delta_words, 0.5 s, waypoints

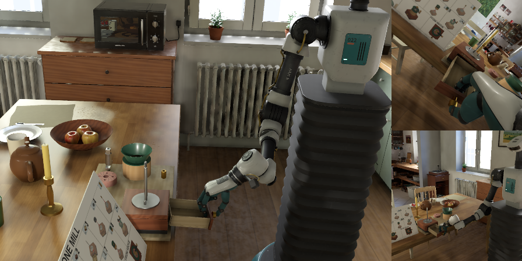R 93 864 1242, -15 99 -6, -98 -16 -13, 26, tips 13 27 124, 23 67 125, 5 68 125, -10 43 56, -22 42 51. Base. Camera 902, 2 41 91, 100 -4 0

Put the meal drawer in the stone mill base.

R left 10 up 19 near 14 tipaway 1 cw 6 tipright 8 close 15t505537484i498480493m500481492r500499501l500500500 B500500500
